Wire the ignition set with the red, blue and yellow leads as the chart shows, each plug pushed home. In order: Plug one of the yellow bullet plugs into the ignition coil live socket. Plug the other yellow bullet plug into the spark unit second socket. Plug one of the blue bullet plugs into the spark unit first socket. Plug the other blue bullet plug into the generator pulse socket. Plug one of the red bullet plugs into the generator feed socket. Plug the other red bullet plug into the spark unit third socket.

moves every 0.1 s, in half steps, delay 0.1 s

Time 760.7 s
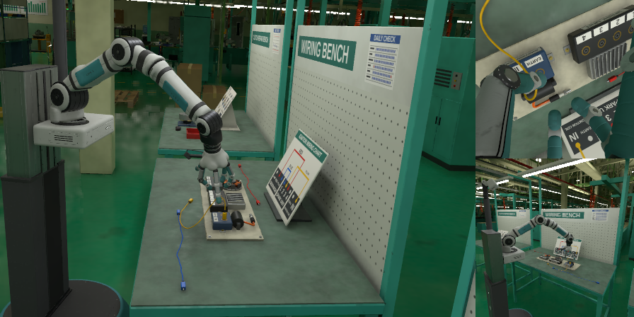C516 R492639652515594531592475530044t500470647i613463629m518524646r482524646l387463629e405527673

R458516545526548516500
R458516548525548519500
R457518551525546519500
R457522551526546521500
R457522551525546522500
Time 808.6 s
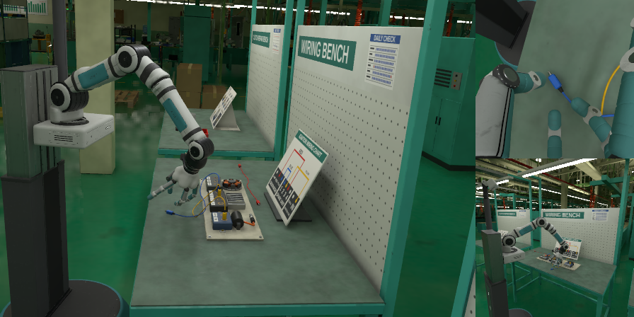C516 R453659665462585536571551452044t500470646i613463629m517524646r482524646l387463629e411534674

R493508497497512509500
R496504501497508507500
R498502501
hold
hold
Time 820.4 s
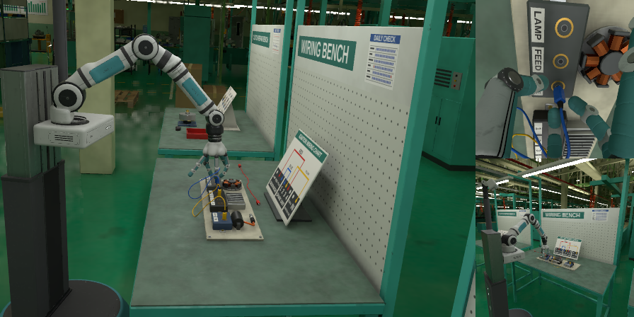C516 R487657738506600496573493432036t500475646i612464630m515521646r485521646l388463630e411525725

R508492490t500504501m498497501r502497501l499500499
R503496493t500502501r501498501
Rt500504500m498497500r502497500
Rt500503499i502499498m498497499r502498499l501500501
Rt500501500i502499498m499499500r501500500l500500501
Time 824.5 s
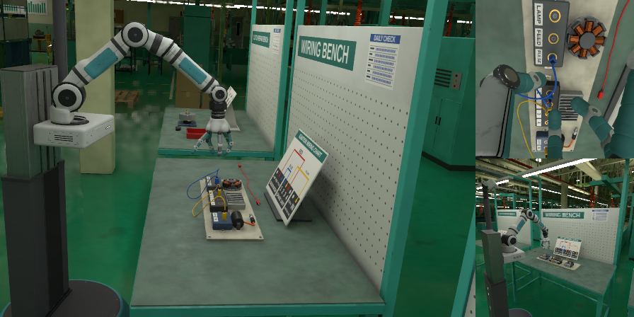C516 R489632737505600495573493432043t500470647i613463629m518524646r483524646l388464629e402514721

hold
B502505500
B507517500
B513531500
B518542500
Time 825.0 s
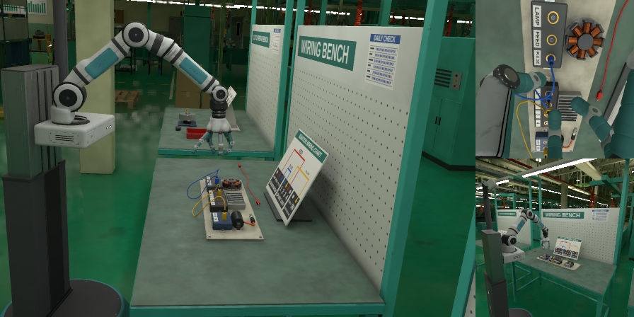C516 R490631739505600496573493432044t500470647i613463629m518524646r483524646l388464629e404514724

B521548501
B521549501
B519544500
B515534500
B509521500
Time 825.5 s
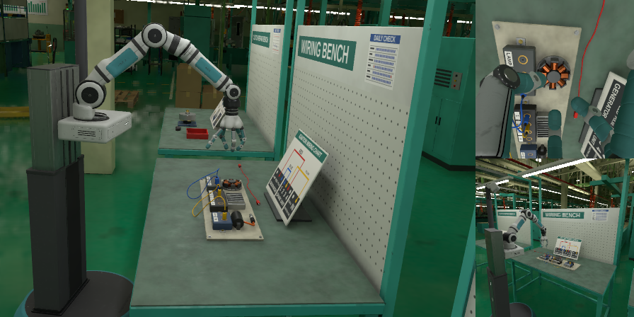C516 R504632764505600495573493432044t500470647i613463629m518524646r483524646l388464629e417514748

hold
hold
hold
hold
hold
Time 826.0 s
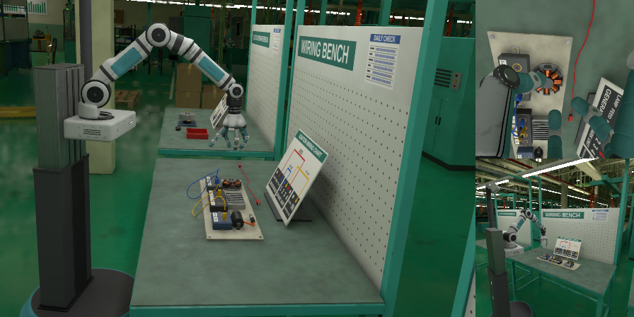C516 R506631767505600496573493432044t500470647i613463629m518524646r483524646l388464629e419513753

hold
hold
hold
R497494499506506501500
R499490506513514501500
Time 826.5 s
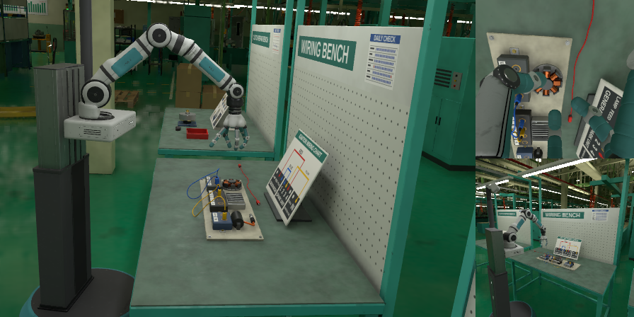C516 R507632768505600495573493432044t500470647i613463629m518524646r483524646l388464629e419514753

R501492516518520502500
R503498529522524504500
R506508547525526505500
R508516565526524506500
R509528581527522508500
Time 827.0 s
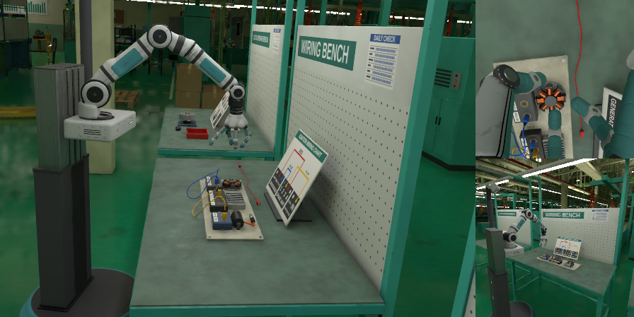C516 R508632776503599512558508419044t500470647i613463629m518524646r483524646l388464629e421515752

R509536588527520508500
R510540590526516509500
R510542590526516509500
R509546588524516510500
R509546588524516510500
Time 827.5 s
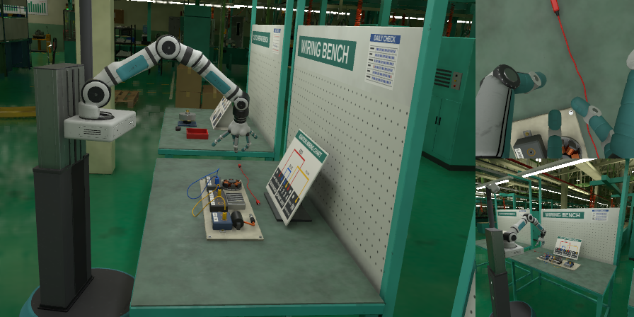C516 R511642801498594535541533415044t500470647i613463629m518524646r483524646l388464629e429527758

R508548586524516510500
R507550585524518510500
R507550575525522512500
R507546563526522514500
R503536544522520511500
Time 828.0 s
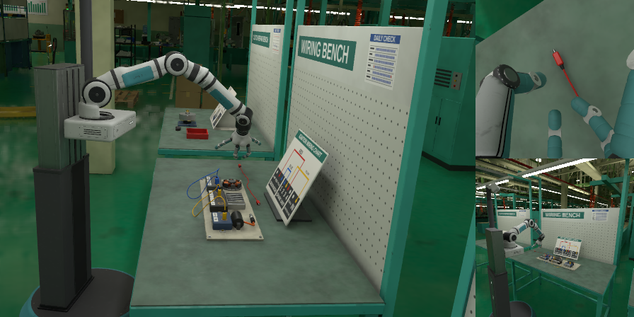C516 R514655825496584555521554419044t500470647i613463629m518524646r483524646l388464629e436544765

R500524524517518510500
R498514511513514508500
R498508504508508504500
R498502501504504502500
hold
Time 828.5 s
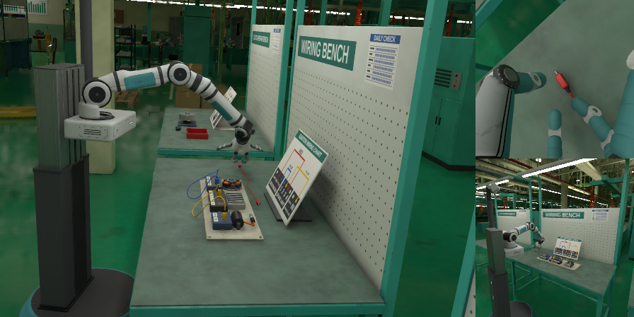C516 R515662833497575566504566425044t500470647i613463629m518524646r483524646l388464629e439553766

hold
hold
R499506516500496500500
R500514532500490500500
R499524537500488500500
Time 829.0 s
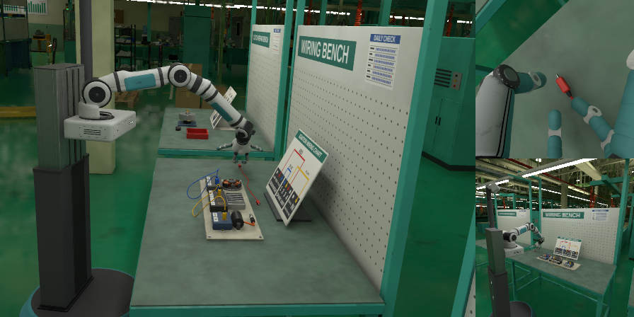C516 R515663835495574567505567426044t500470647i613463629m518524646r483524646l388464629e439555767

R499526534500488500500
R499528523500490500500
R500526510502494499500
R498518504502496499500
R498510501t500502500m499499500r500499500
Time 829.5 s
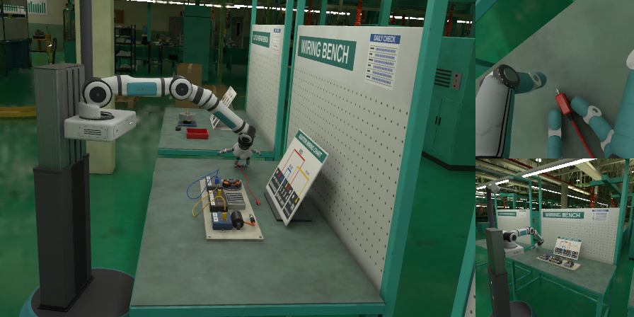C516 R515671842489574566511567427044t500470647i613463629m518524646r483524646l388464629e440569770

R498508497t500502499i499500501
Rt500507498i496501503m497497499r503497499l503501503
R497506495t500512495i494502505m494494497r506494497l505501505
R497506495t500512495i494502505m493494497r507494497l506502505
R498504494t500513493i494502505m492492495r508492495l506502505
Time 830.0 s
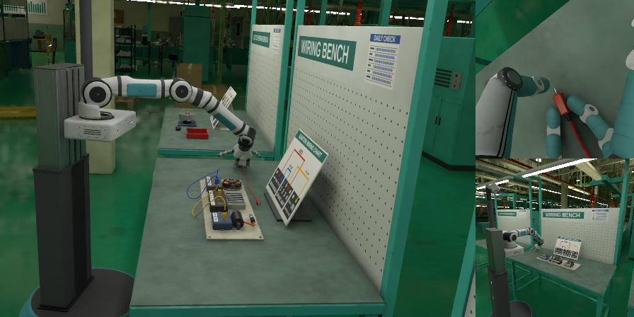C516 R515673842489574566512567427027t500479643i609465632m514517644r486517644l390464632e441572770

R499504496t500509495i494502505m493493496r507493496l506502505
R499504496t500507497i494502504m493494496r507494496l506502505
R498504494i494502504m493496497r507495497l506502504
R498504494t500502500i494502504l505502504
R497504495t500502500i493502504m492498498r508497498l503501502
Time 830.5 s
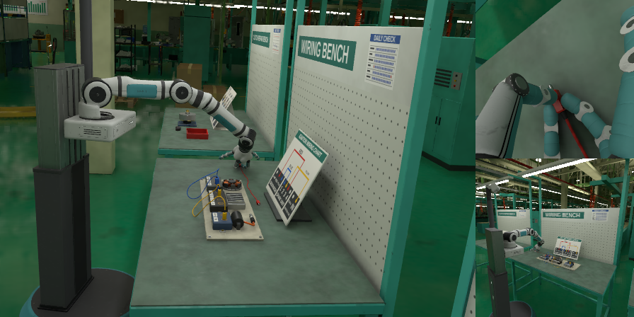C516 R515674841489574566512567427010t500491638i600467638m512508641r488508641l400468639e441573770

R497500495t500502500i493502504m492498498l504501503
R497496495t500503500i493502504r509498498l502500501
R497486495t500503500m491497497r509497497
R498472497t500503499i495502503m490496496r510496496l499499499
R499456498t500503499m489495495r511495495
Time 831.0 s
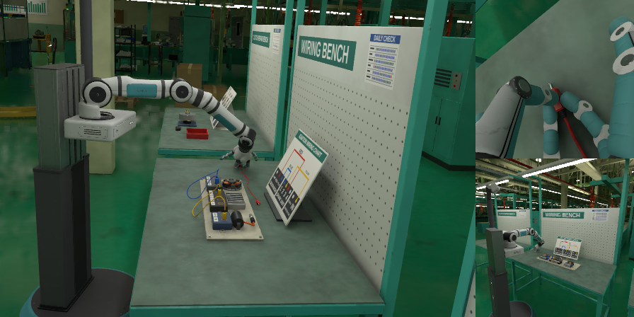C516 R515673840489574566512567427007t500494638i592470644m512507642r488507642l405469643e441572769

R497448499
R497450499l496499497
R497458499m489496495
R496476498r512496494
Rm488496494
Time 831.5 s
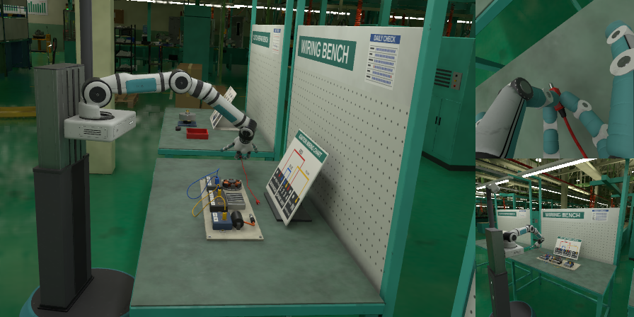C516 R516661840489574566512567427005t500495638i589471645m512506642r488506642l405469643e440562769

Rt500501500
hold
hold
R498476501492498496500t500503498m486494492r513494492
R499450506487496492500t500505497m485493491r514493491
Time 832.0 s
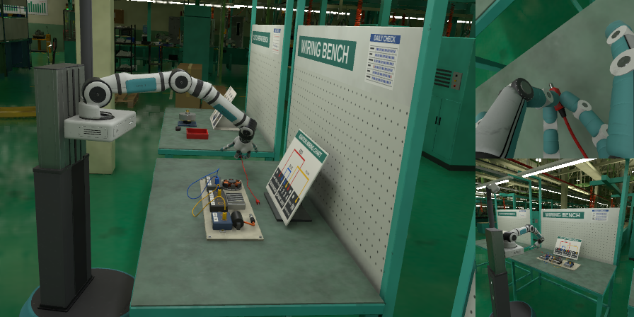C516 R515661840489575565512566426005t500495639i589471645m512506642r488506642l405469643e440561769

R502422513485494486500r515493491
R501408516484492484500m485493491
R500398522486492483500
R502398521488494482500
R503398522489496481500m484493490
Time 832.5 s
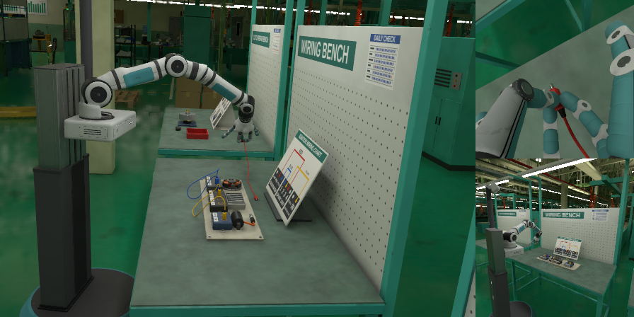C516 R516639845497584554525553419004t500496638i589471645m512506642r488506642l405469643e434545772

R502400521492496481500r516493490
R501398523494496480500
R501398523494496480500
R501400523494496480500
R503402522494498480500t500503498
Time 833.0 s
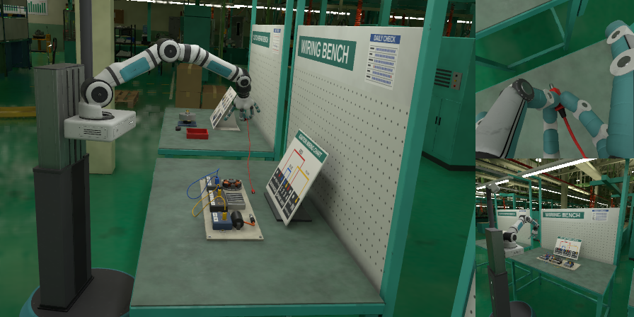C516 R518612851511587548538541417004t500496638i589471645m512506642r488506642l405469643e425530775

R501400523494498477500m483493490
R501402523494498477500
R501414519495498479500r517493490
R500430514495500482500
R500452510494500485500
